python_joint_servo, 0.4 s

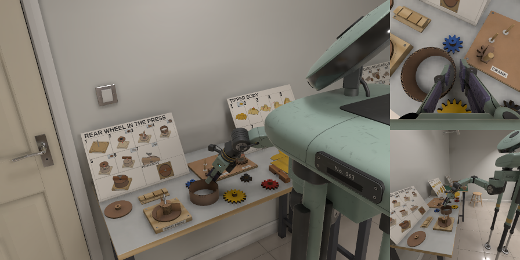R joints 63 98 -90 127 -105 56 38, 728 80 59, 49 31 -82, 54 -84 0, 20. Torso joints 618. Base. Camera -300 536 743, 86 -34 -38, -40 -91 -8
arm.servo_j([1.106, 1.707, -1.571, 2.219, -1.827, 0.972, 0.667])
arm.gripper.move(0.020)
torso.move(0.618)
base.move(0.000, 0.000, 0.000)

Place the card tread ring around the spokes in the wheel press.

arm.servo_j([1.102, 1.685, -1.606, 2.221, -1.872, 0.960, 0.679])
arm.gripper.move(0.000)
